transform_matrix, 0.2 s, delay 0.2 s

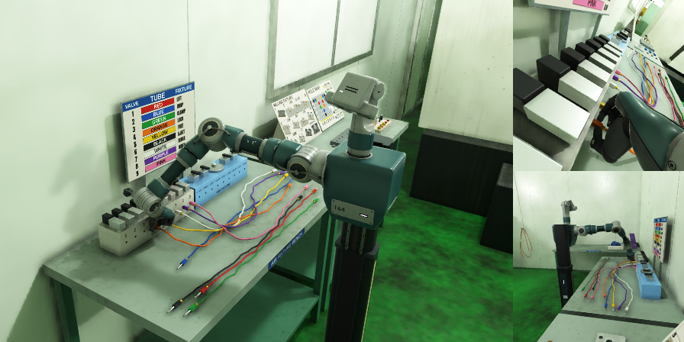R 197 -692 43, 0 -21 -98, -100 -5 1, 2, tips 16 34 107, 18 57 108, 7 45 63, -11 43 56, -22 42 51. Base. Camera 1305 350 979, -79 -44 -42, -50 86 4
matrix: 0.051 -0.999 0.003 0.197 -0.977 -0.051 -0.208 -0.692 0.208 0.007 -0.978 0.043; gripper: 0.002; thumb: 0.016 0.034 0.107; index: 0.018 0.057 0.108; middle: 0.007 0.045 0.063; ring: -0.011 0.043 0.056; little: -0.022 0.042 0.051
base: 0.000 0.000 0.000

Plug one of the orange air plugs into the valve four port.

matrix: 0.052 -0.999 0.003 0.197 -0.977 -0.052 -0.207 -0.690 0.207 0.008 -0.978 0.044; gripper: 0.003; thumb: 0.017 0.033 0.107; index: 0.018 0.058 0.108; middle: 0.007 0.045 0.064; little: -0.021 0.042 0.051
